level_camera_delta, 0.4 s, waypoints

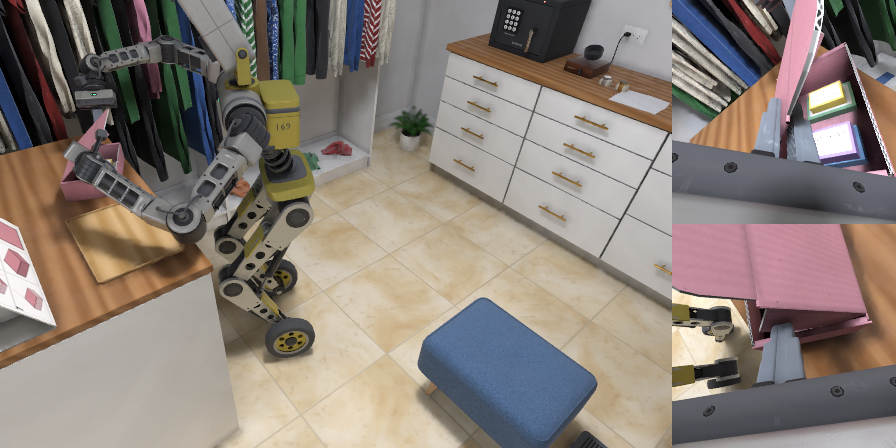R -733 710 1330, 16 77 -62, -97 0 -25, 0. L -699 693 1153, -50 25 83, 65 74 17, 8. Base. Camera 1676, 3 63 78, 100 -4 0

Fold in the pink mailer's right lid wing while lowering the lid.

R498489504 L500502500500500500492
